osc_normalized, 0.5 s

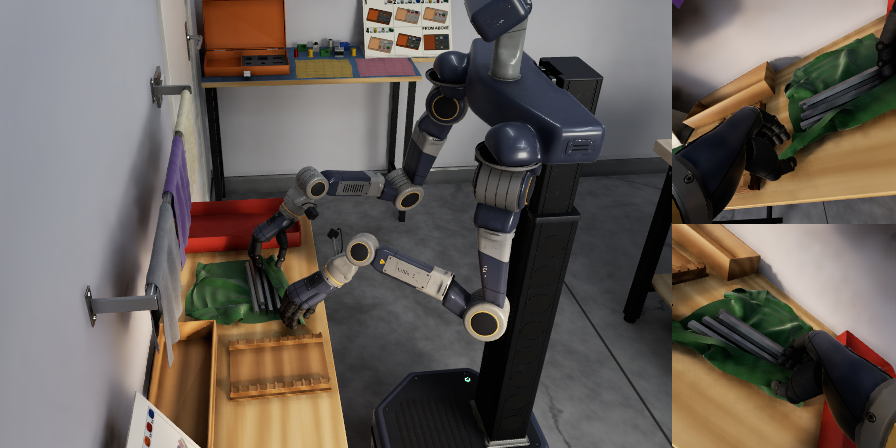R 545 -87 30, 3 15 -99, 98 17 5, 25, tips 15 27 125, 21 67 125, 4 67 125, -12 68 122, -27 70 110. L 487 107 20, 15 -12 -98, -96 -23 -12, 28, tips 15 -26 125, 21 -68 125, 4 -69 126, -12 -69 122, -28 -71 109. Base. Camera 557 1322 1057, -11 -83 -54, -99 12 1

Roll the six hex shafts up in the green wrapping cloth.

[0.000, 0.001, -0.016, 0.000, 0.000, 0.000, 0.47, 0.000, 0.000, 0.000, 0.000, 0.000, 0.000, -0.001, 0.010, 0.001, 0.000, 0.000, 0.000, 0.000, 0.000, 0.000, -0.006, 0.002, -0.024, 0.005, 0.000, 0.024, 0.42, 0.000, 0.000, 0.000, 0.000, 0.000, 0.000, 0.000, 0.000, 0.000, 0.000, 0.000, 0.000, 0.000, 0.000, 0.000, 0.000, 0.000, 0.000]
